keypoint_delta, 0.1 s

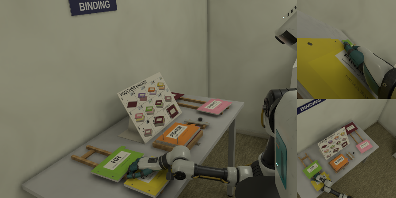R -104 712 893, -44 88 15, -87 -47 18, 0, tips 61 97 79, 22 72 99, 5 65 99, -13 62 95, -31 62 86. Base. Camera 696, -3 36 93, 100 9 0

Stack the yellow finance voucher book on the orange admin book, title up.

R498502499507503496506505495t495502499i500494496m500496496r500496496l500497498 B500500500
